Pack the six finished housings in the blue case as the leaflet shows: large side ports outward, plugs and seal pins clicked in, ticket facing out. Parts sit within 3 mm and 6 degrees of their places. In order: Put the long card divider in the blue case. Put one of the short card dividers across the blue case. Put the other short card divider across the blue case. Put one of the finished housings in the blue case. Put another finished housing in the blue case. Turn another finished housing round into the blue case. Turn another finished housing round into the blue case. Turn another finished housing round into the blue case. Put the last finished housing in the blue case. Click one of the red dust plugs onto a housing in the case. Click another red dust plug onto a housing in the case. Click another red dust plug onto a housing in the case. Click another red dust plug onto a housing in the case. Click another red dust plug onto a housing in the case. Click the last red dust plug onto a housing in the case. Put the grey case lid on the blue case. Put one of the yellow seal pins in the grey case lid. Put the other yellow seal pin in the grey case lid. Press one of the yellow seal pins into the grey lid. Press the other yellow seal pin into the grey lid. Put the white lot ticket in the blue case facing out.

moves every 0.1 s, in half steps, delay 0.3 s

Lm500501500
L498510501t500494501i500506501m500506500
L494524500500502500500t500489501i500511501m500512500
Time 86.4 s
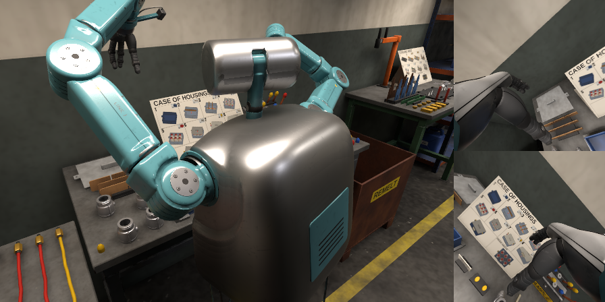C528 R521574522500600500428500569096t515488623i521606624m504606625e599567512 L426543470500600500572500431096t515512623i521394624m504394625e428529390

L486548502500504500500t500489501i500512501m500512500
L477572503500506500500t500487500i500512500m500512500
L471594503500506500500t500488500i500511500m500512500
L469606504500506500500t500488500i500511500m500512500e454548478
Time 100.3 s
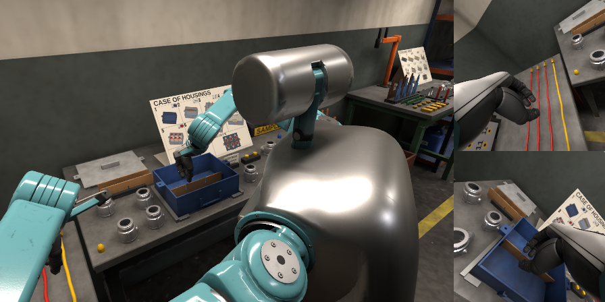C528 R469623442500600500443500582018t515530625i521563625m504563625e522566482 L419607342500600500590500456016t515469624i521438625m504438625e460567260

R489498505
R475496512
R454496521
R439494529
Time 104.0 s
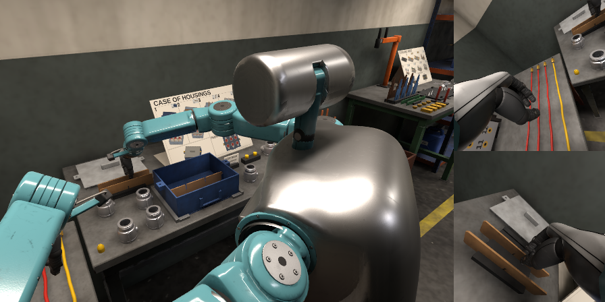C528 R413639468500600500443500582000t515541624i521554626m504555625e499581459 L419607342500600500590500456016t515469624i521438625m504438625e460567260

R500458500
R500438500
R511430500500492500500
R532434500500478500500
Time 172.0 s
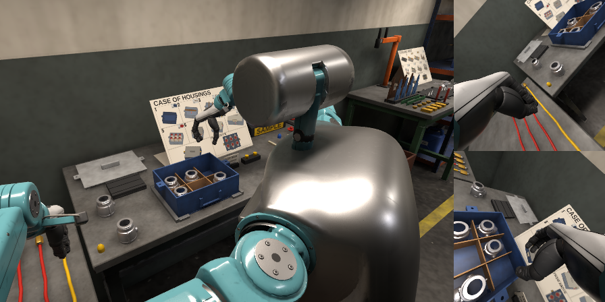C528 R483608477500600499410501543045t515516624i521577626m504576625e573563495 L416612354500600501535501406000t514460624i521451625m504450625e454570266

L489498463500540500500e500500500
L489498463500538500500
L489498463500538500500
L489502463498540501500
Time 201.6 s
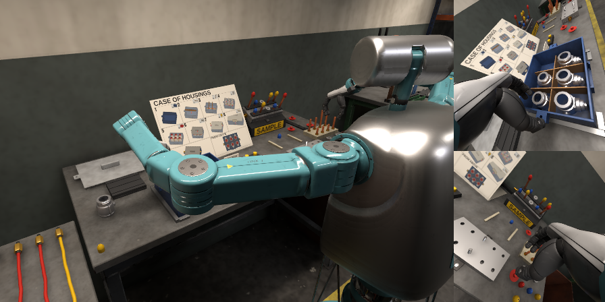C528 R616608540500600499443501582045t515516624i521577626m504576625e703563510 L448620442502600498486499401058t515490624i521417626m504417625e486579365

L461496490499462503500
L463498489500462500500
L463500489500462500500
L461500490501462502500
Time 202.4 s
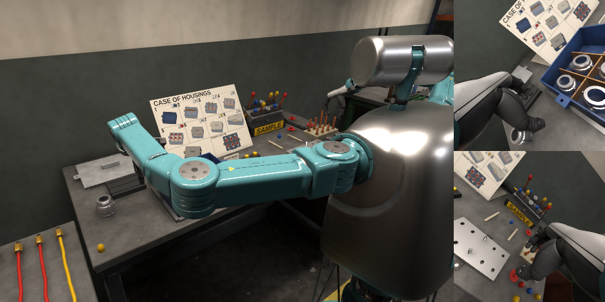C528 R616608541500600499443501582045t515516624i521577626m504576625e703563510 L432619438501600499540499409058t515490624i521417626m504417625e486578363

L461500490500462500500
L461502490499462503500
L462504492499462503500
L461504490500462500500
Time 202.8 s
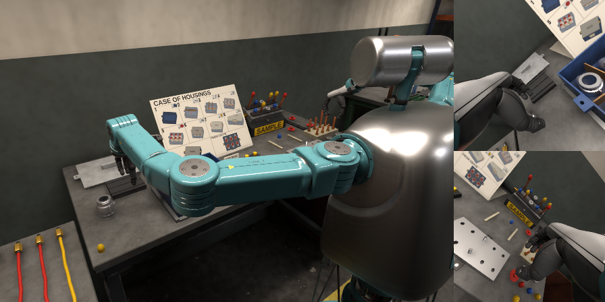C528 R616608540500600499443501582045t515516624i521577626m504576625e703563510 L424619436501600500562499421058t515490624i521417626m504417625e486577364

L463506489500462500500
L463506489499462503500
L461508490499462503500
L461510490501462502500
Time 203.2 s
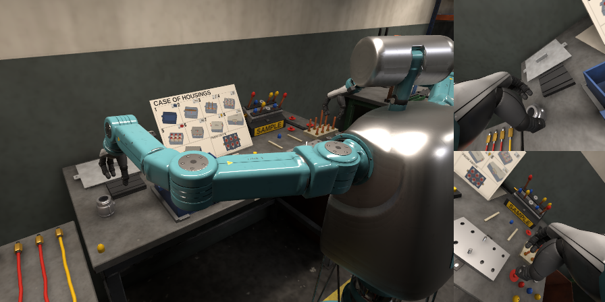C528 R616608541500600499443501582045t515516624i521577626m504576625e703563510 L415619433501600500583499444058t515490624i521417626m504417625e485577369

L464516491500464500500
L470520491500468500500
L481526495500480500500
L490528497499490503500
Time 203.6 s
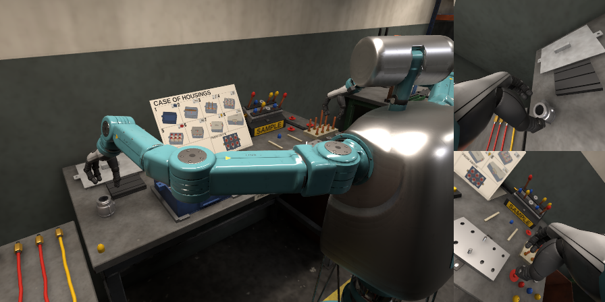C528 R616608541500600499443501582045t515516624i521577626m504576625e703563510 L407621431500600500595500469058t515490624i521417626m504417625e484577375

L496518500
L500506500500500500500
hold
hold
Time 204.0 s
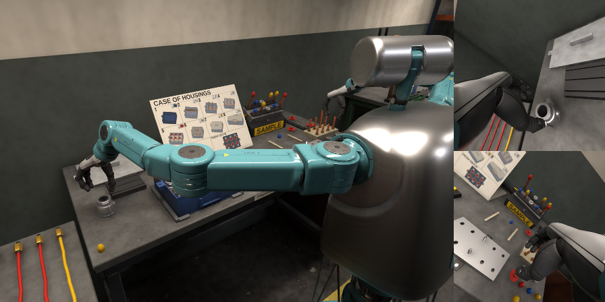C528 R616608540500600499443501582045t515516624i521577626m504576625e703563510 L404626430500600500598500482058t515490624i521417626m504417625e484579378

hold
L500510500
L502520499
L502534499501498502500
L500542500t500496500i500502499m500502500
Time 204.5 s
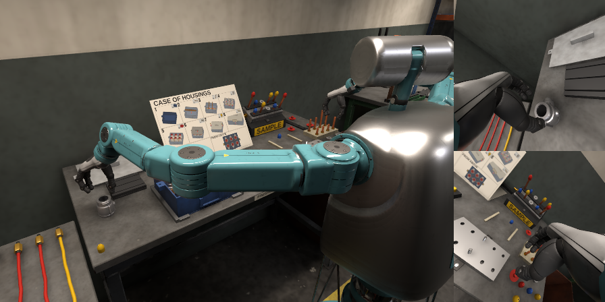C528 R616608541500600499443501582045t515516624i521577626m504576625e703563510 L404627430500600500598500482058t515490624i521417626m504417625e484579378

L500538500t500494500i500504499m500505500
L500528500i500505500
Lt500495500i500505500m500505500
L500504500t500496500i500505500m500505500
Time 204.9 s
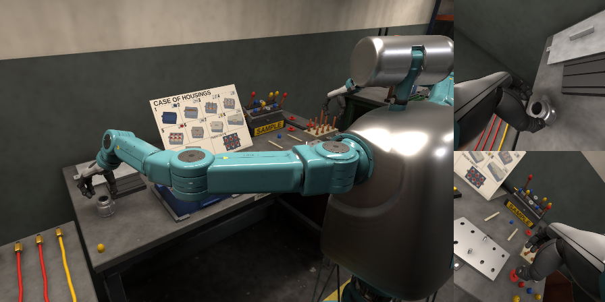C528 R616608540500600499443501582045t515516624i521577626m504576625e703563510 L404634430500600500599500483056t515488624i521418625m504417625e484582378

Lt500496500i500505500m500505500
Lt500496500i500504500m500504500
Lt500501500i500504500m500504500
Li500504500m500504500
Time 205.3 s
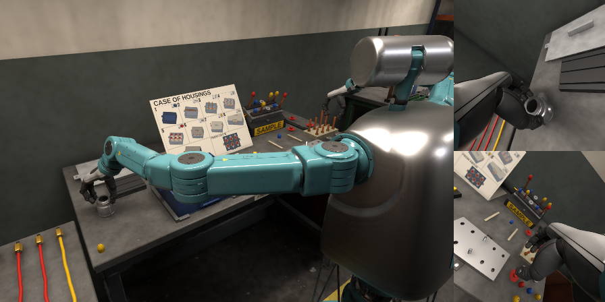C528 R616608540500600499443501582045t515516624i521577626m504576625e703563510 L404636430499600500599501483045t515483624i521423625m504423625e484582378

Lt499500500i500499500m500499500
Lt500489499i500504500m500501500
Lt501479496i500508498m500503499
Lt502475494i499515497m500507498
Lt502478494i499515496m500508497
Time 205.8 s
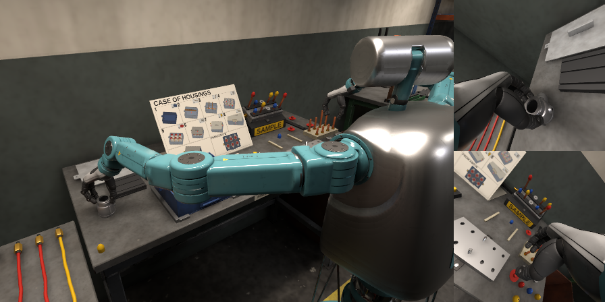C528 R616608541500600499443501582045t515516624i521577626m504576625e703563510 L404636430499600500599501483041t515483625i521427625m504427625e484582378

Lt502478494i499518495m500510497
Li499518496
L500494500
L500480500t502477494i499516496m501508498
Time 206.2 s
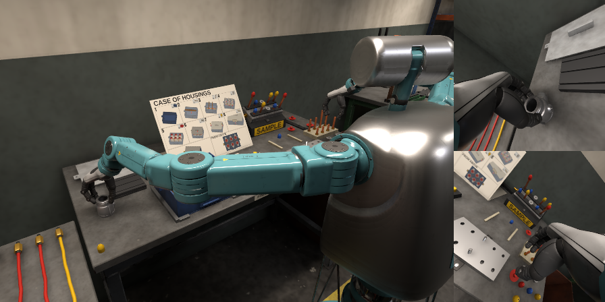C528 R616608541500600499443501582045t515516624i521577626m504576625e703563510 L404636430499600500599501483036t515478624i521427625m504428625e484582378

L500460500
L500440500e498472501
L512426508
L534424521500502500500
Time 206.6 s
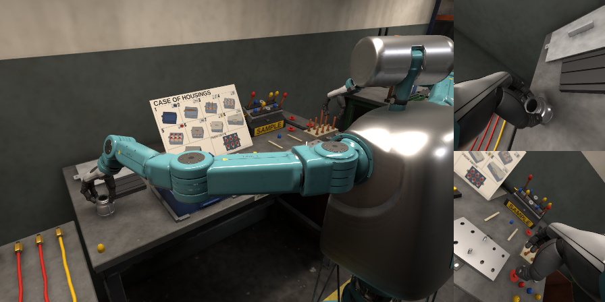C528 R616608541500600499443501582045t515516624i521577626m504576625e703563510 L404634430499600500599501483036t515479624i521428625m504429625e484581378

L559434534500506500500
L576450544500508500500
L585464550499508498500
L588472553499508498500
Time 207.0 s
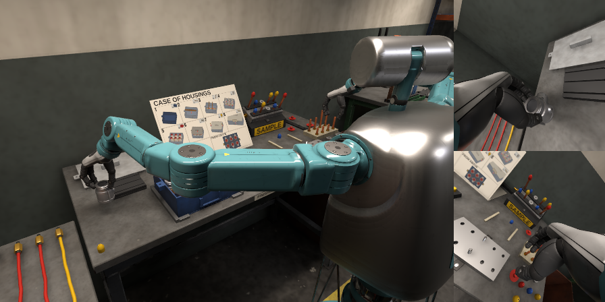C528 R616608541500600499443501582045t515516624i521577626m504576625e703563510 L407621432499600500598501482036t515479624i521428625m504429625e484576376

L591476554499510498500
L593478553499510498500e501488502
L594480555502510499500e500484511
L592484555500508500500
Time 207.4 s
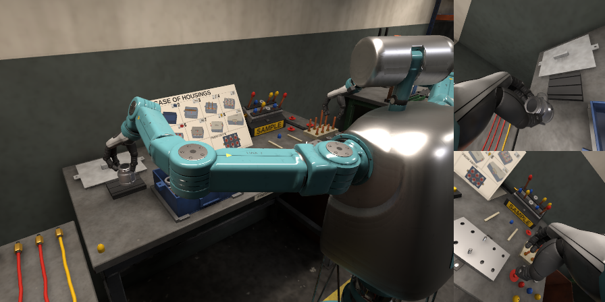C528 R616608541500600499443501582045t515516624i521577626m504576625e703563510 L426612443499600500597501476036t515479624i521428625m504429625e484574373

L594486555499508498500
L594490555499510498500
L592490555499510498500
L591492554499510498500e500484543
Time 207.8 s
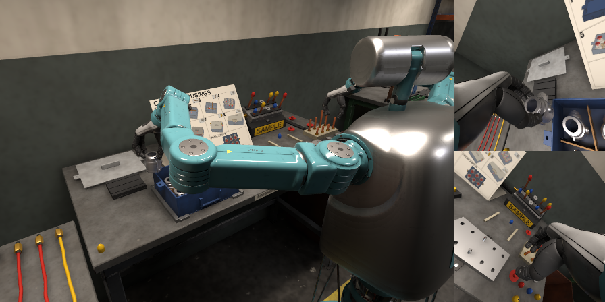C528 R616608541500600499443501582045t515516624i521577626m504576625e703563510 L443608453499600501595501470036t515479624i521428625m504429625e484572375

L593494553499510498500e502486547
L594500555500510500500e504484552
L588508551502508499500
L576516544502506499500
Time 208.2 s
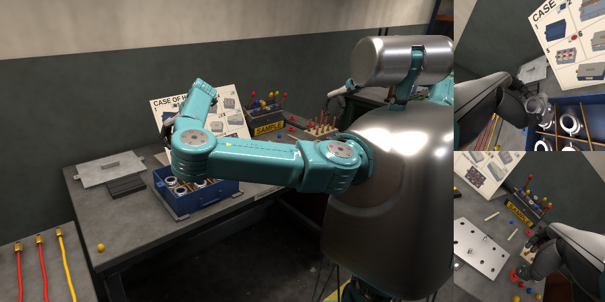C528 R616608541500600499443501582045t515516624i521577626m504576625e703563510 L465606466499600500593500463036t515479624i521428625m504429625e484569385

L556524531499506498500
L528528517
L509524505
L500512500
